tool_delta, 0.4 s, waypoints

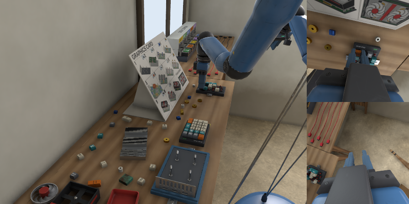R 599 372 1317, -10 82 56, 98 0 18, 28. L 238 522 1173, 0 100 0, 33 0 94, 17. Base. Camera 564, 0 47 88, 100 0 0

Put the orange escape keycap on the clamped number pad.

R500500500501500501500 L500500501500500500515 B500500500
